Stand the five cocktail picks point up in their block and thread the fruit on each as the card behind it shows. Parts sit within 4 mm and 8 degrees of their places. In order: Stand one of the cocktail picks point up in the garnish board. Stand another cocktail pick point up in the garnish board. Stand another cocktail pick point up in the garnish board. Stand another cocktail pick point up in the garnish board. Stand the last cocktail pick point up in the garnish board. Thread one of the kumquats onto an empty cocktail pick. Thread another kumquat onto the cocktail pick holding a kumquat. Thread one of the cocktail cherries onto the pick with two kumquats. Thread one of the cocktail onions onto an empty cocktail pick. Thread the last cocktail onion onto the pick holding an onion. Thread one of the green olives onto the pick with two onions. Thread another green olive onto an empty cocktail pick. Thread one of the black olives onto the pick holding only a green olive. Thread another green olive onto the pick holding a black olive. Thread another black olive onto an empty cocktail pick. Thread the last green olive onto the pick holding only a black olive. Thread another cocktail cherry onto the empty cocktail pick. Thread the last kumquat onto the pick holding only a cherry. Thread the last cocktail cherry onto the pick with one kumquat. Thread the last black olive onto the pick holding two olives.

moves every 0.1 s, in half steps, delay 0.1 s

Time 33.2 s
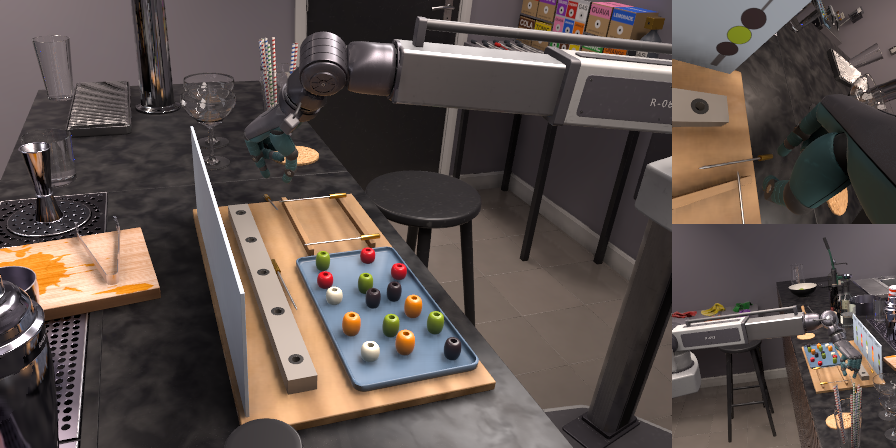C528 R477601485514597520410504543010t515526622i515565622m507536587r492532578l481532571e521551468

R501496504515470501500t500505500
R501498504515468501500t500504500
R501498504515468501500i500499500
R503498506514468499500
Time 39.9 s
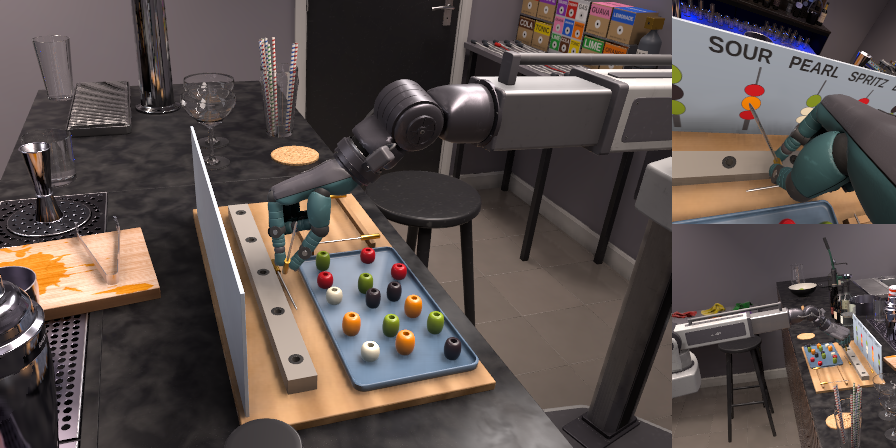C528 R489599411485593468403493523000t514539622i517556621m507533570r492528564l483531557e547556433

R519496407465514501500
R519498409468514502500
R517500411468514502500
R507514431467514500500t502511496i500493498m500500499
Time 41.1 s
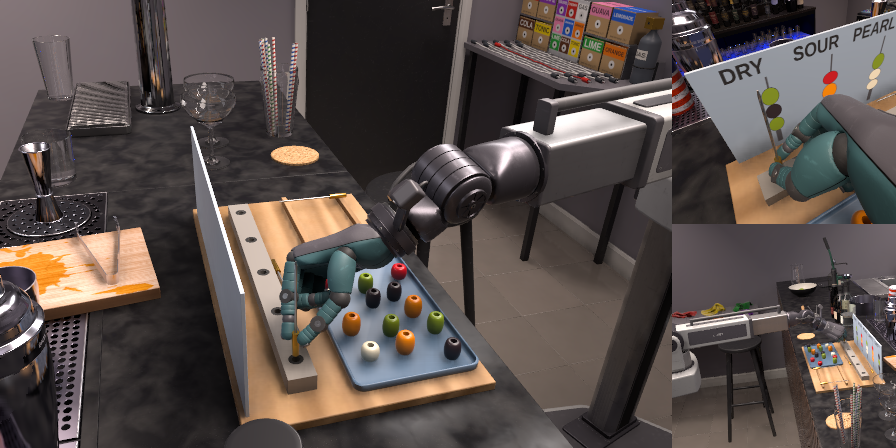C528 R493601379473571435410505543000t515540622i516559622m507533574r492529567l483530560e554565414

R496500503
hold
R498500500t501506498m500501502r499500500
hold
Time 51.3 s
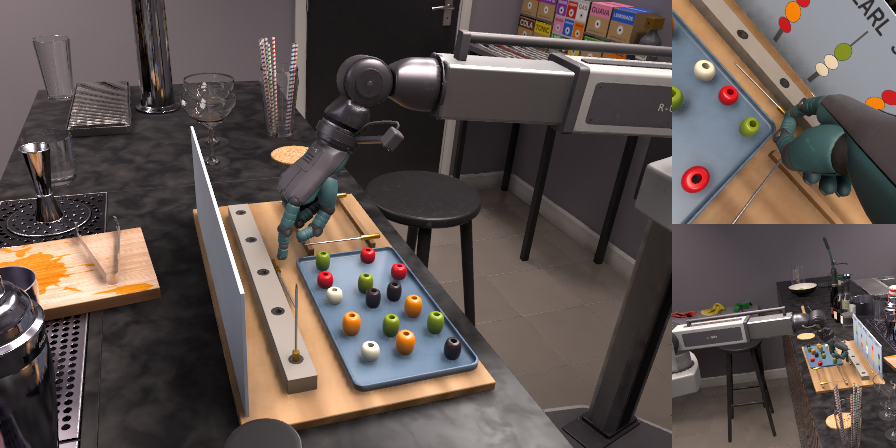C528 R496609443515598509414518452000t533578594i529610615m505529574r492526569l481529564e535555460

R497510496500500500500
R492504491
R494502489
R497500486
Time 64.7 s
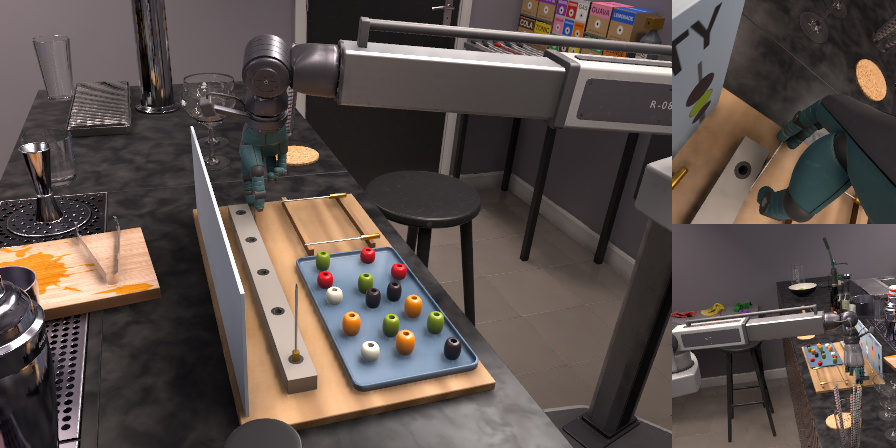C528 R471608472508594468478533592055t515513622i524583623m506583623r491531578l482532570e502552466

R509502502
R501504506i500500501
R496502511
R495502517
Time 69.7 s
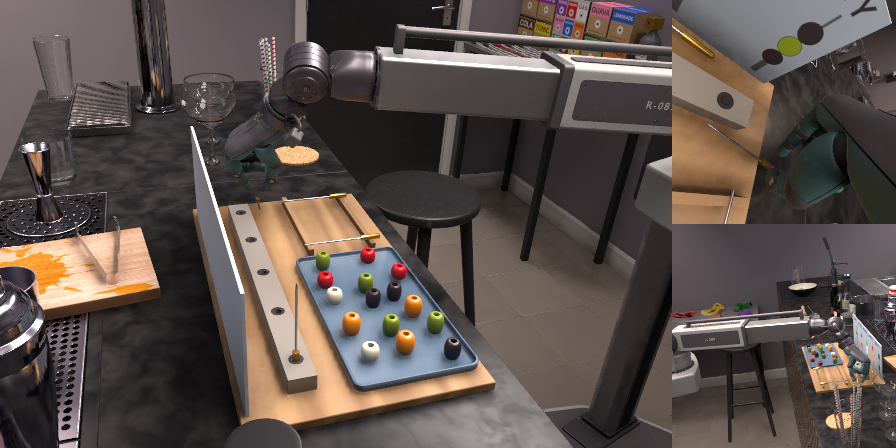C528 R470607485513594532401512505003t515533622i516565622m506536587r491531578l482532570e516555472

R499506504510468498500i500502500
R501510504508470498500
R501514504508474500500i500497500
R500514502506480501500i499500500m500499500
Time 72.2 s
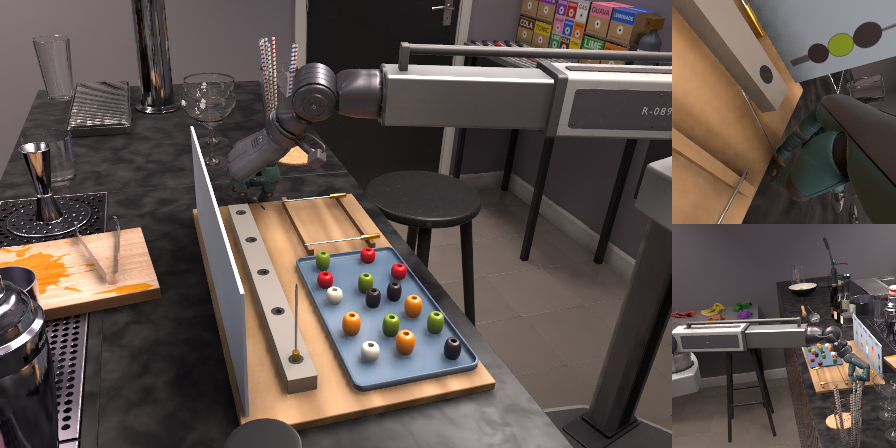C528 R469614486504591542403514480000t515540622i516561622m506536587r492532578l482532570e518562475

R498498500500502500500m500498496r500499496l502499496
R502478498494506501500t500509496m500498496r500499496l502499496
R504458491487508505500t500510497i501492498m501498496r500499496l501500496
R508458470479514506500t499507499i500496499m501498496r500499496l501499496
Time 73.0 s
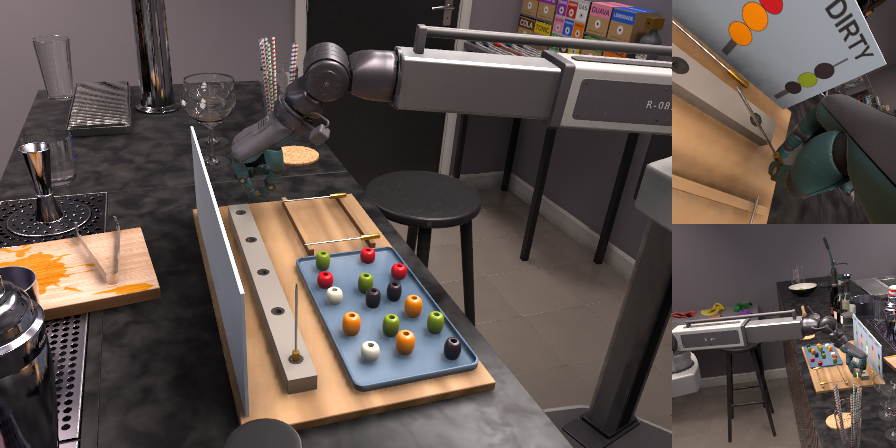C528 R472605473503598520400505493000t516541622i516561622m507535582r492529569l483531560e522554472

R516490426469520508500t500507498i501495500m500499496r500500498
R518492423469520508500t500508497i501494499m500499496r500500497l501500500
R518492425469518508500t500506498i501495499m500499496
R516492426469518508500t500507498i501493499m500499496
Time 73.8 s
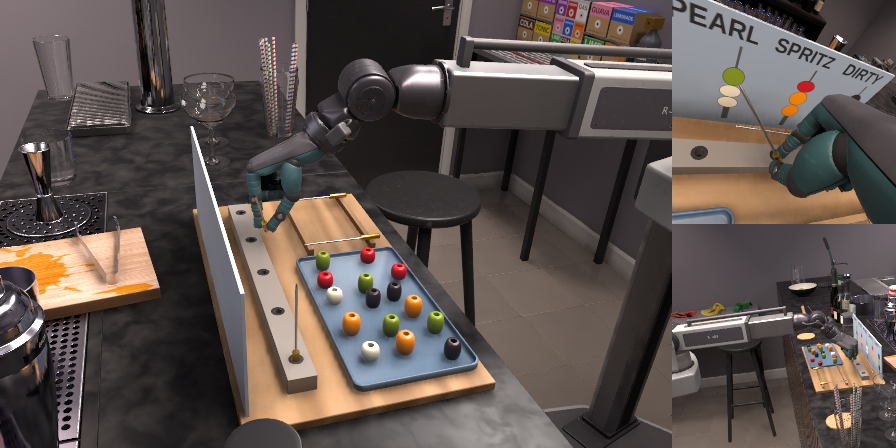C528 R480601438489596474403495524000t516542622i516561622m506534575r492529567l483531560e537556453

R518494425469520508500m501499500r499500499l500500502
R519496427471520508500r499500500
R521496427471518508500m500500501
R520498425469518508500
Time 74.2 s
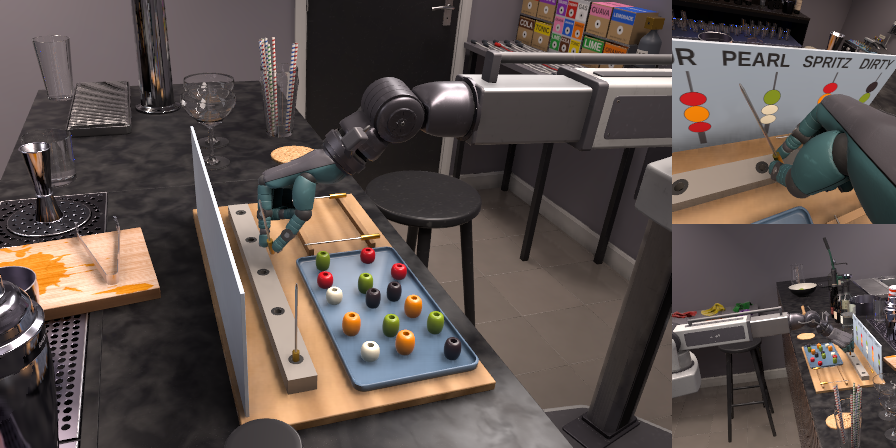C528 R483600423480589458407496537000t516542622i516561622m507533576r492529568l483531560e543558445

R520498425469518508500
R518498425469518508500
R517502431471518508500
R508516447471518506500
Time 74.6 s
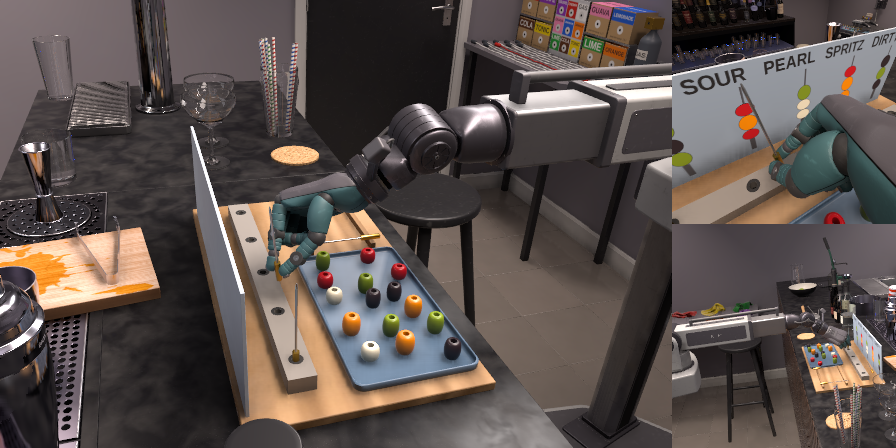C528 R487599407468576443413500550000t516542622i516561622m506534576r492529568l483531561e551562435

R497528466474516505500
R495522483484510503500
hold
R498500500498500500500
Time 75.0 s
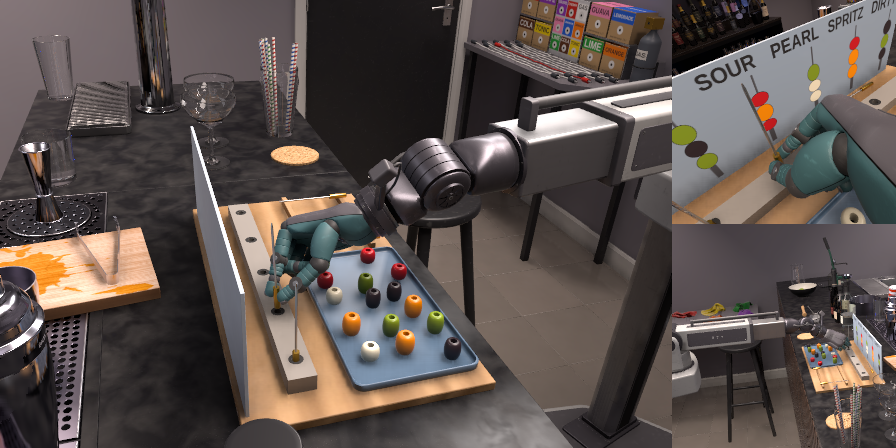C528 R487602400460566436418506557000t516542622i516561622m506534576r492529568l483531561e554569428

hold
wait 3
R498500502
R497500505
hold
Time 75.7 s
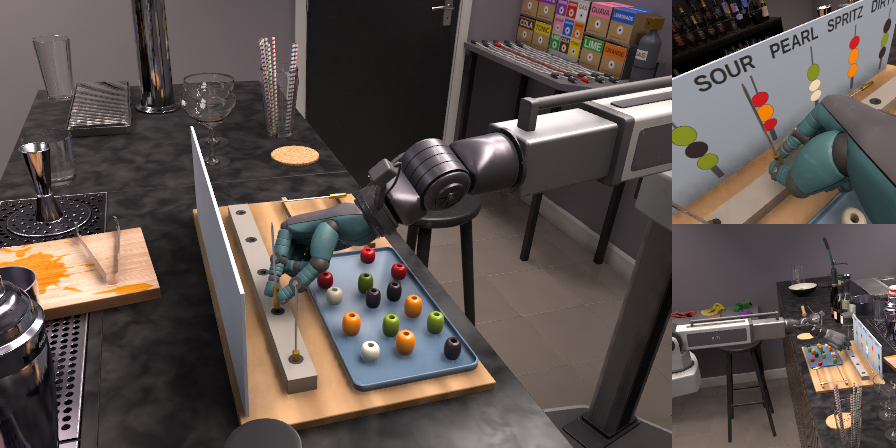C528 R487602400460566436418506557000t516542622i516561622m506534576r492529568l483531561e554569429

hold
hold
R502502498499500504500
R504504497495500507500
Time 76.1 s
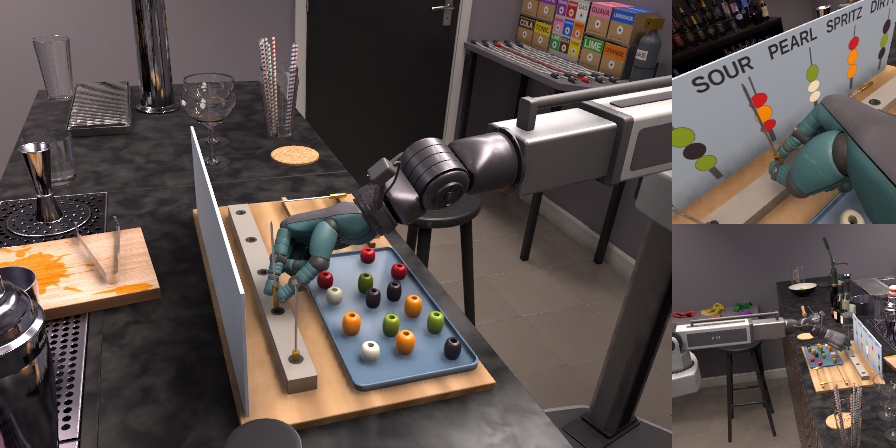C528 R487602400459565436418505557000t516542622i516561622m506534576r492529568l483531561e554569429

R504504497
R500504500
R498506500
R498506500
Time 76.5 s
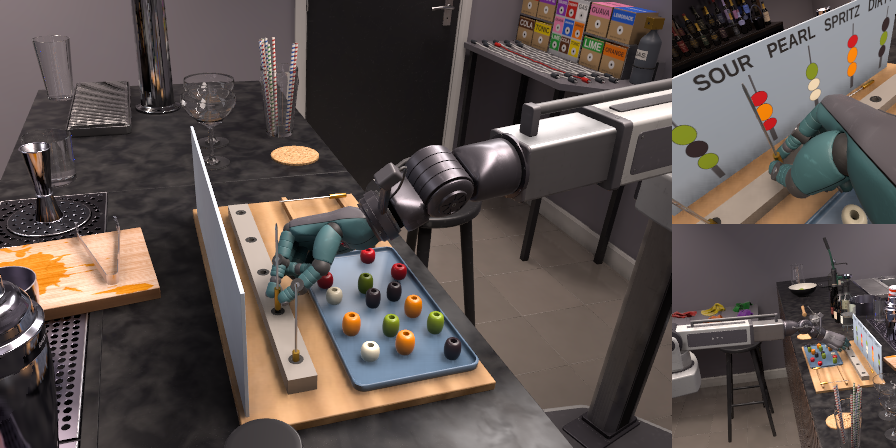C528 R487603400458563435418504557000t516542622i516561622m506534576r492529568l483531561e555571429

R498508500
R500508500
hold
hold
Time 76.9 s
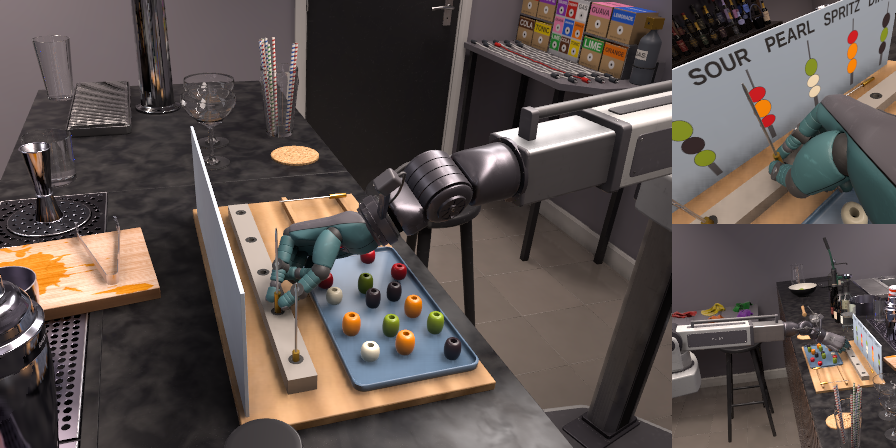C528 R487605400458563435418504557000t516542622i516561622m506534576r492529568l483531561e555572429

R498500500
hold
R498502500
R498504500
R498506500
R498508500
R500508500
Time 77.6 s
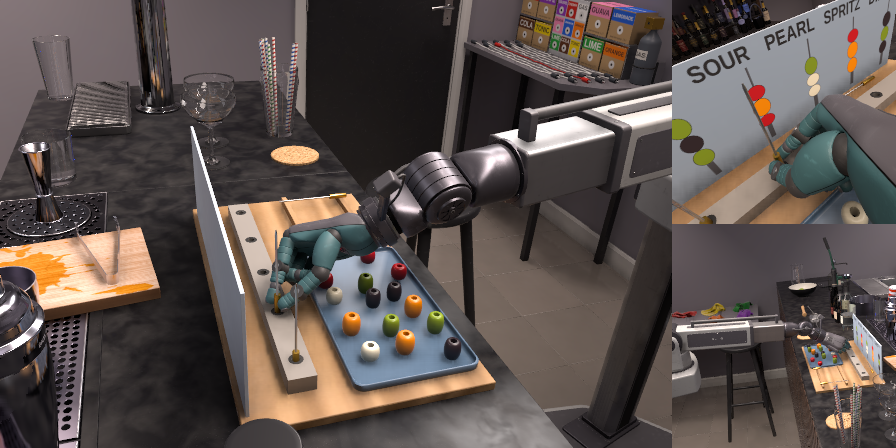C528 R487605400458563435418504557000t516542622i516561622m506534576r492529568l483531561e555573429

hold
hold
hold
Rt499503499i500498500r500500499
R498500500t500499500i500499500r500500499l499500500
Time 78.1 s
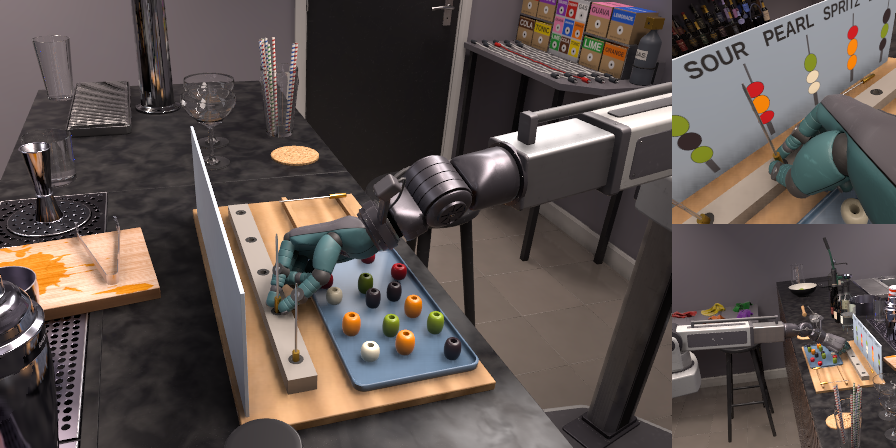C528 R488606400458563435418504557000t516542622i516561622m506534576r492529568l483531561e555573429

Ri500501500r499500500l500500499
Rr499500500l501500500
Rt500500499i500502500r501500500l501500500
Rt500499500r501500500
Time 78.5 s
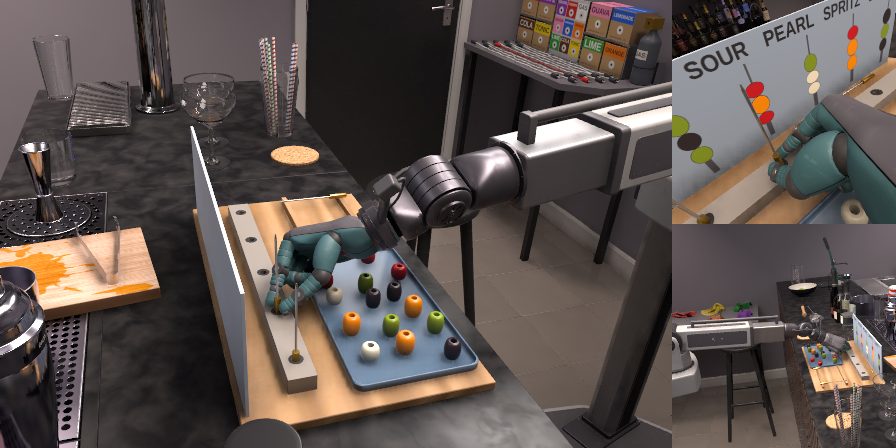C528 R487606400458563435418504557000t516540622i516562622m506534576r491529569l482531560e555573429

Rt500496500i499504501
Rt500495500m500501502r499500502l500500502
Rt500494500i500501500m500501503r499500503l500501506
Ri500499500m500502505r499502505l500501505
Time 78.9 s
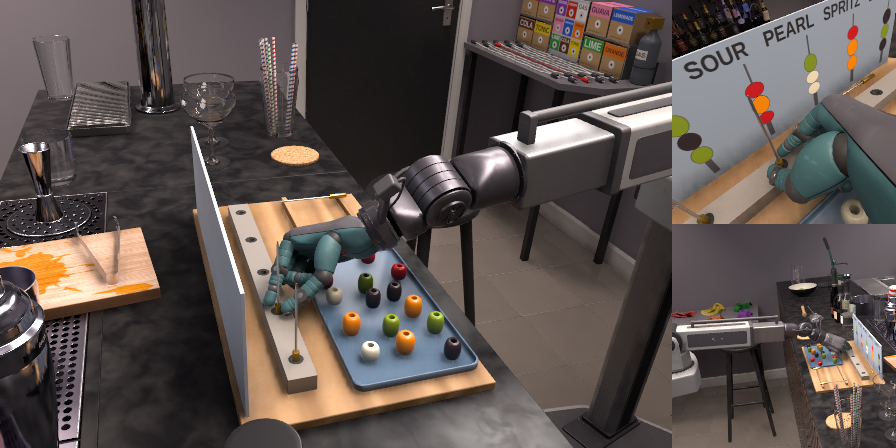C528 R487606400458563435418504557000t516536622i515565623m506534578r492529571l482531562e555573429

Ri500498500m500501503r500502505l500501505
Rm500501503r500501503l500501504
Rt499499500i500499500m500501506r500501503
Rl500501502
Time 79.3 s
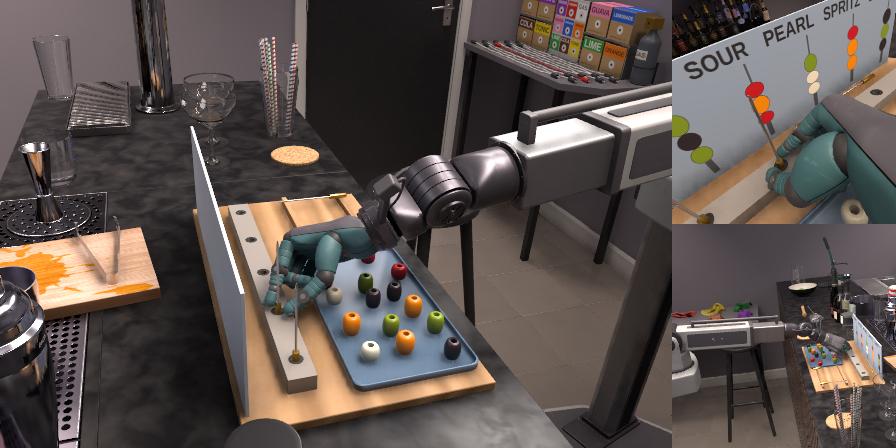C528 R487606400458563435418504557001t516533622i516563622m506535582r491531576l482532567e555573429

Rr500500502l500501502
hold
Rl500500502
Rl500500502
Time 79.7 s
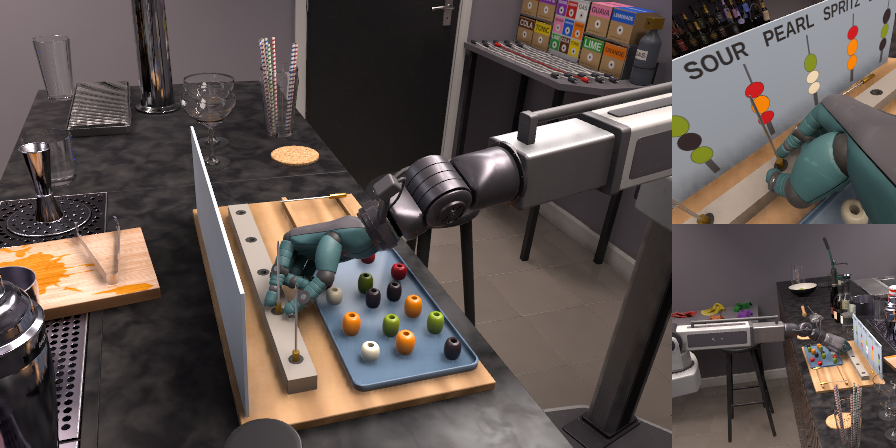C528 R487606400458563435418504557002t515533622i516563622m506536587r491531578l482533569e555573429

Rl500500501
Rl500500501
R504496509
R514486528
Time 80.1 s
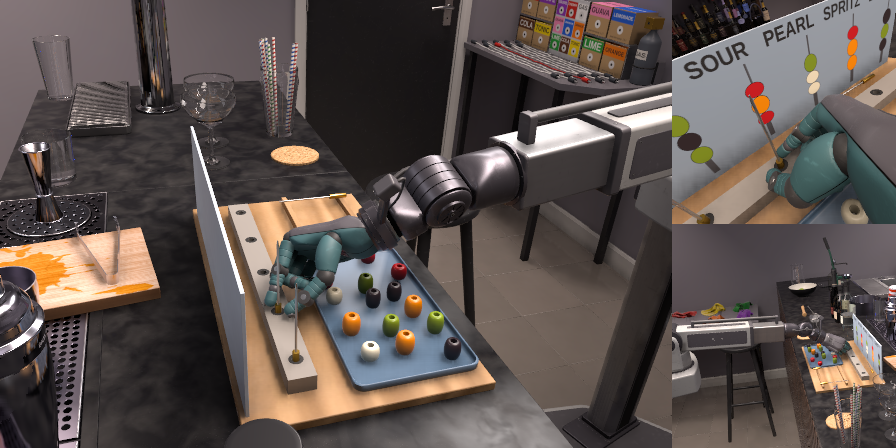C528 R488606401458563435418504557002t515533622i516563622m506536587r491531578l482532570e556573430

R522476541
R524472540
R519478527
hold
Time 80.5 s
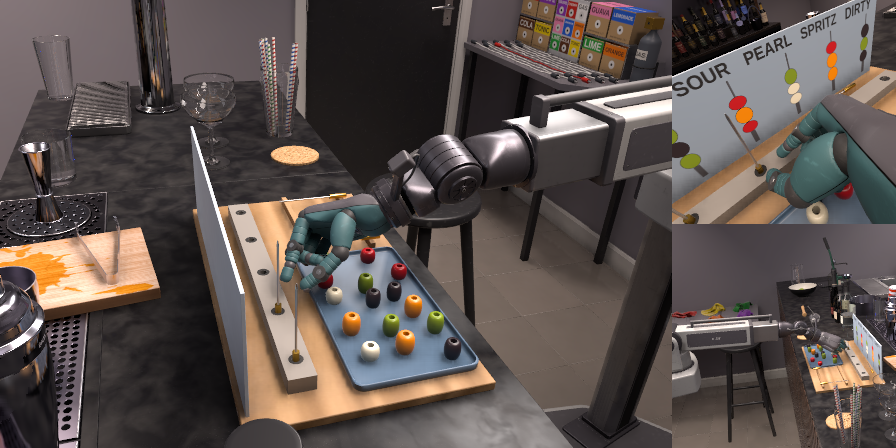C528 R492601408458563435418504557002t515533622i516563622m506536587r491531578l482532570e560570435

R500500502
hold
hold
Rt504501500i500504501m500501501
Rt526512498i500524500m499506514r499503505l500501502
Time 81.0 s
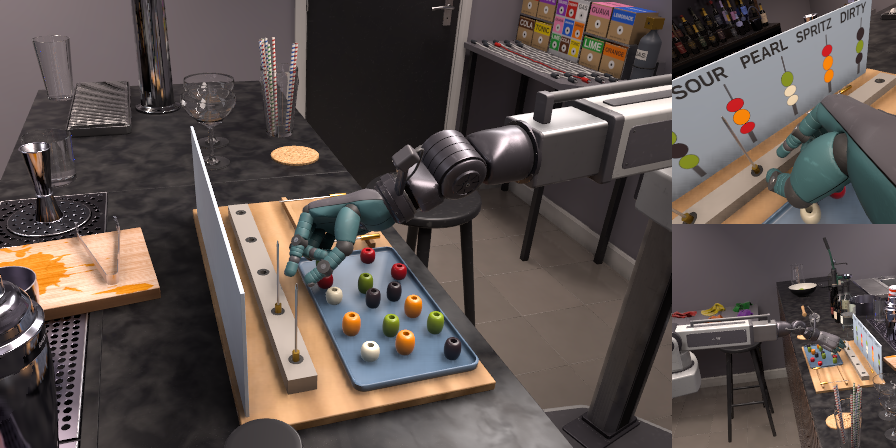C528 R493601409458563435418504557002t515533622i516564622m506536587r491531578l482532570e561569437

R498500500t545530487i504553490m497548536r497522529l497506514
Rt546546471i506567474m497587527r491571537l487536531
Rt523554459i510554469m499598500r493597515l479573519
Rt496547462i509528477m501566482r494586487l482579496
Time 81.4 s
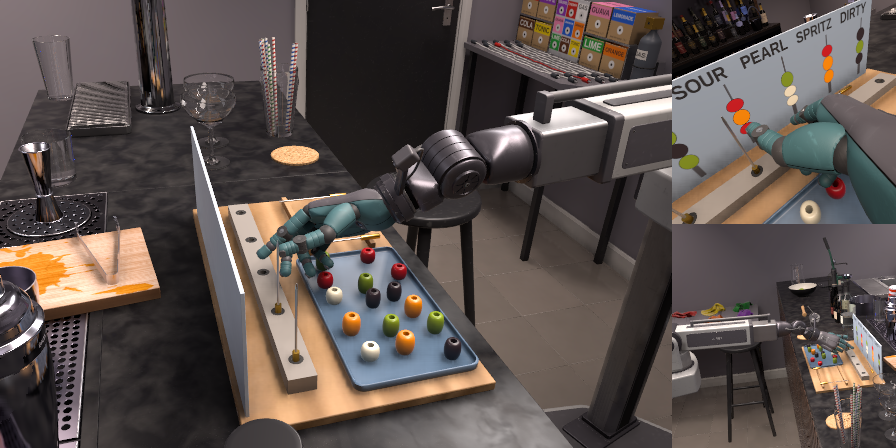C528 R493601409458563435418504557033t568575597i521631603m503615621r484592618l472565601e561569437

Rt490527477i506510489m501529482l488554481
Rt497508492i502501498m501506495r500516486l497521484
Rt499496505i501494507m500480513r501496503l500504496
Rt493489514i502484515m500429517r502460522l502482513
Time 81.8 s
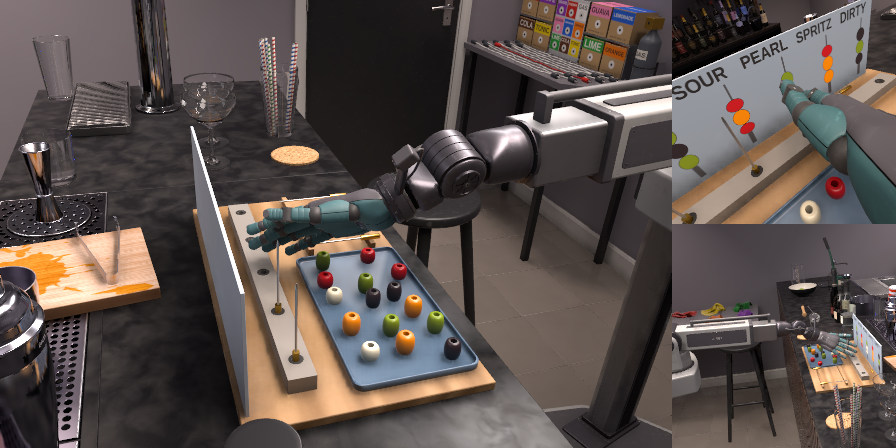C528 R493601409458563435418504557025t561601575i527640593m504643605r482639595l460618583e561569437

Rt482483517i503479518m501397486r506411510l510442518
Rt475481513i502479515m501411458r508400472l518419494
Rt480490505i500485509m501452452r507428452l518430469
Rt490495502i499491505l514464465
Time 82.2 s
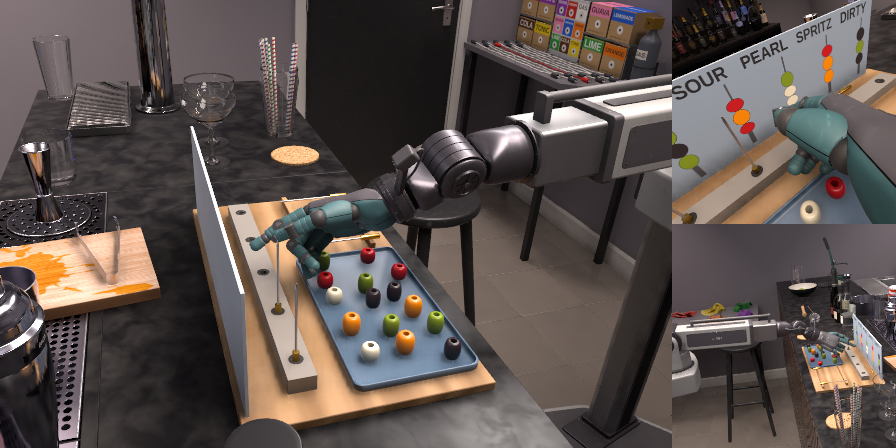C528 R493601409458563435418504557000t536581594i529615614m505532584r490532587l475539587e561569437

Rt498497502r501494482l507491482
Rt500497501i500498501r500499494
R496500509504496499500t500497501m500500499l501499497
R492502524512488498500t500498500
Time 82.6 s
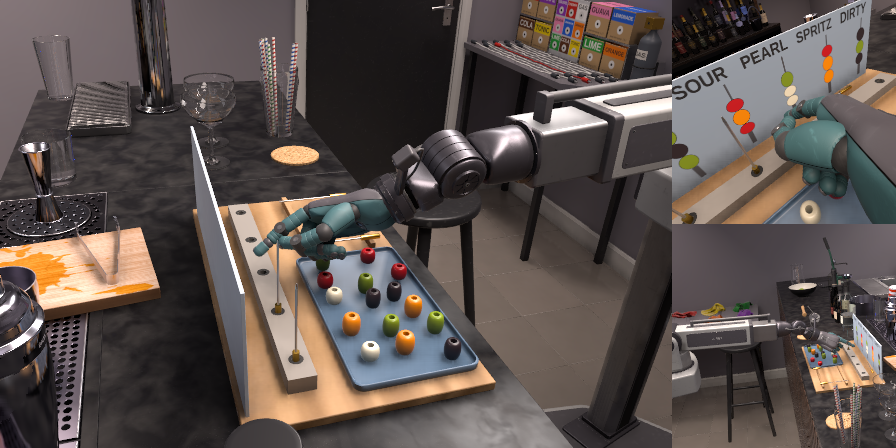C528 R493601409458563435418504557000t534579595i529610616m505529575r492526569l481529569e561569437

R487502539520482496500t500499499
R482502546524478495500t499500499l501500498
R481500550526474497500
R482502552528474497500
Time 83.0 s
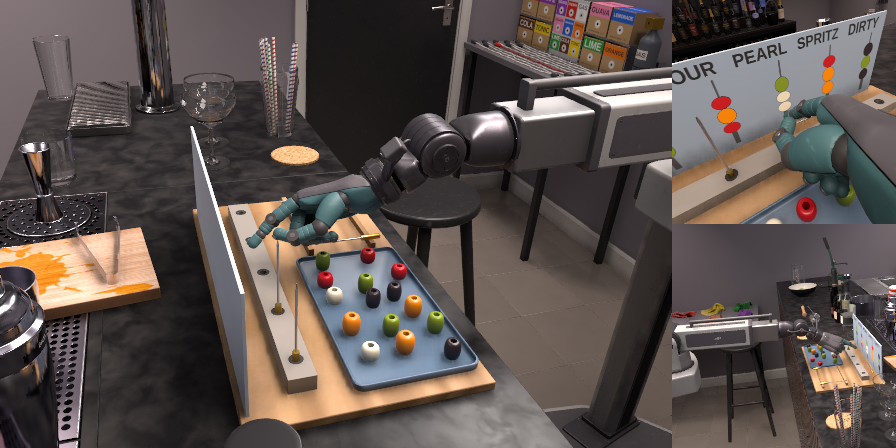C528 R491601417469573439411499545000t533578594i529610616m505529574r492526568l481528566e557566444

R480502553528474497500l501500498
R479500551527474495500
R479498551527474495500
R477498551526474497500
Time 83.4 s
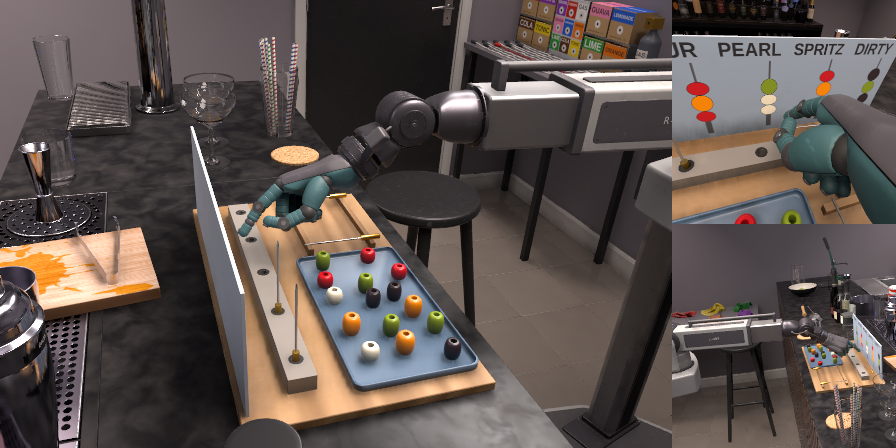C528 R487602430484586452403495524000t533578594i529610616m505529574r492526568l481528564e547561456

R477498551528474497500
R477498549528474497500
R475496550528474497500
R475496548527474495500
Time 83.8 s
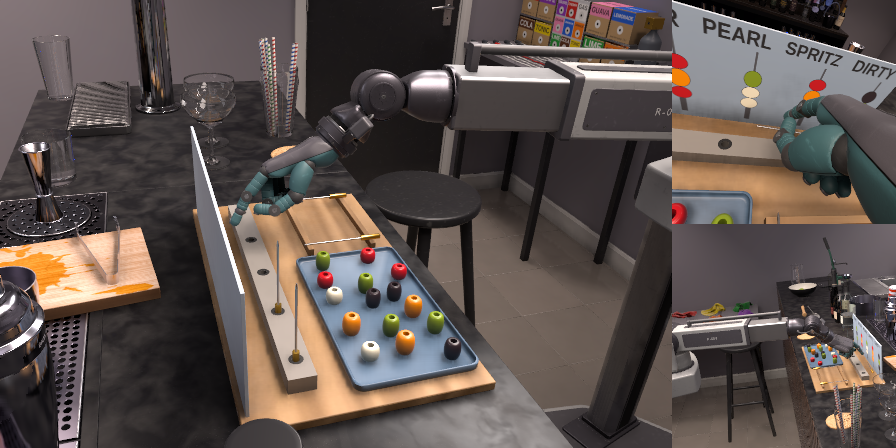C528 R482602442494594468400494503000t533578594i529610616m505529574r492526568l481528564e538557464

R475496548526476495500
R475496548526476497500
R473498548528474497500
R468502545528474497500
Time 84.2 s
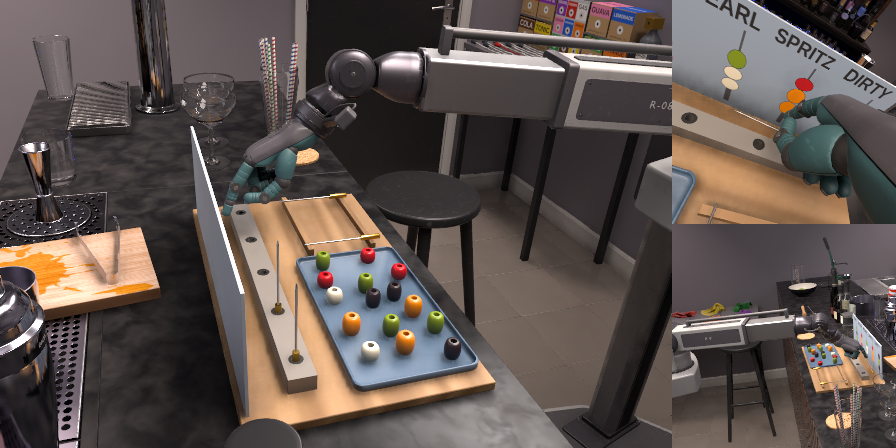C528 R478601452500599484401498486000t533578594i529610616m505529574r492526568l481528564e531554469

R464514535524478497500
R462530524518484497500
R472532512512490498500
R487516505
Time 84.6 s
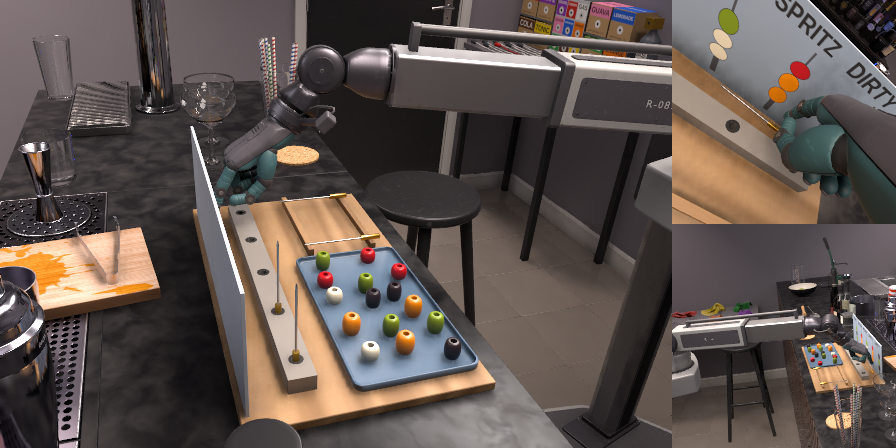C528 R471605459504600499404504471000t533578594i529610616m505529574r492526568l481528564e520554472

hold
hold
R500500498
hold
hold
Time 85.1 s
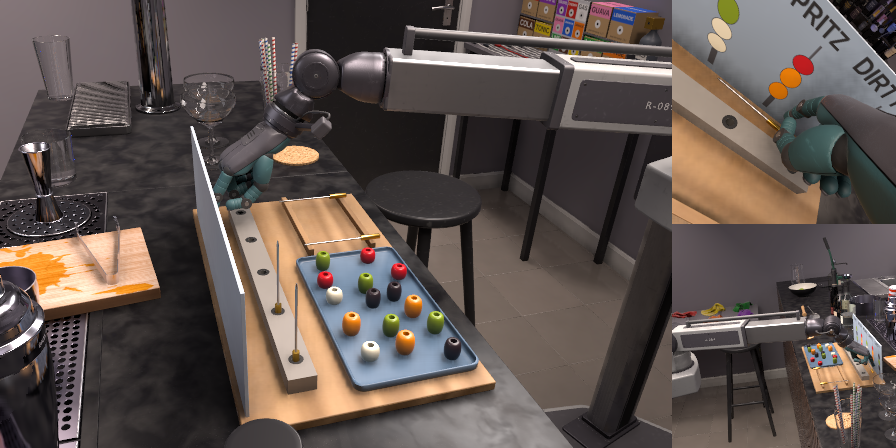C528 R470606459504600501405504471000t533578594i529610616m505529574r492526568l481528564e518555472

R499500496
hold
R500500498
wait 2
R500514500
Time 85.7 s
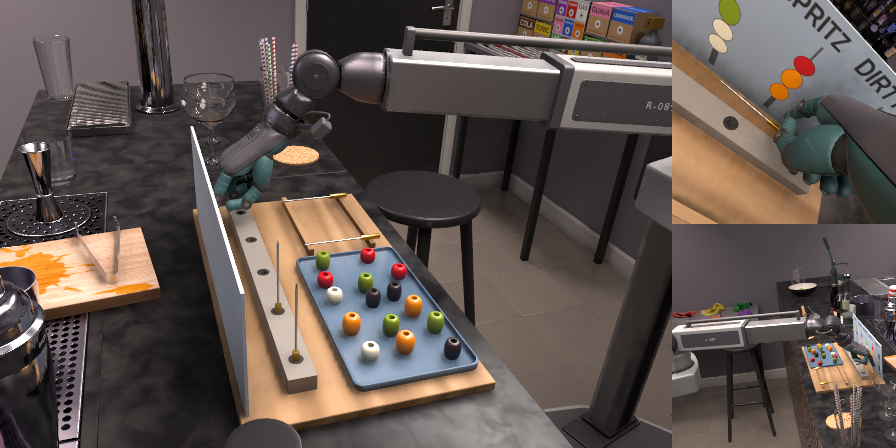C528 R470606459504600501404504471000t533578594i529610616m505529574r492526568l481528564e518555472

R498526500500498500500
R498526500
R500518500500500498500
R504502501504500489500
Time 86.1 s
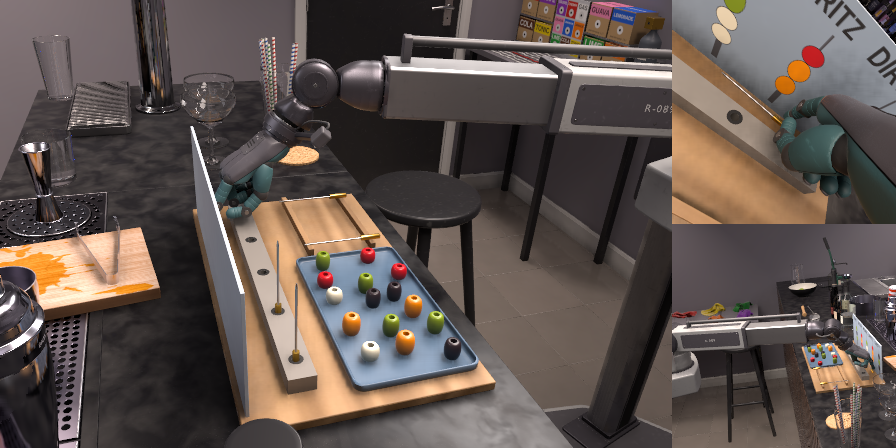C528 R470611459504600501405504470000t533578594i529610616m505529574r492526568l481528564e518559472

R509490502506500480500
R511486502508500476500
R513488502509500474500
R513492504508500478500
